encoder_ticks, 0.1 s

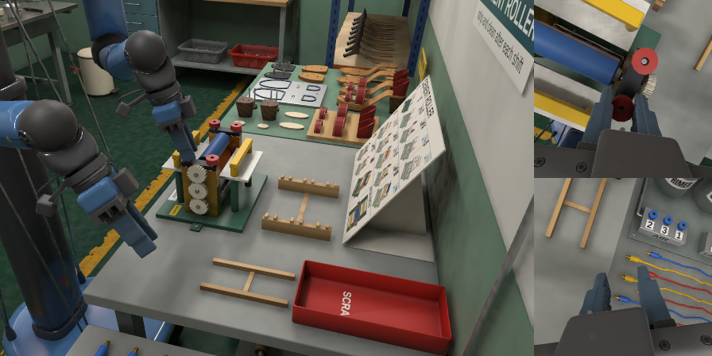R joints 23 -14 120 13 -74 -53, 445 -320 1006, 57 0 -82, 41 -87 28, 33. L joints -46 4 108 -15 -103 56, 401 -34 1012, 29 8 -96, 26 -97 0, 25. Torso joints 834. Base. Camera 744 -788 1467, -18 82 -54, 97 24 3
2314,1884,3419,2199,1204,1445,33,1524,2096,3277,1872,874,2690,25,834,0,0,2048

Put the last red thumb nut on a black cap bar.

2314,1885,3418,2199,1203,1445,33,1527,2092,3278,1878,882,2670,13,834,0,0,2048
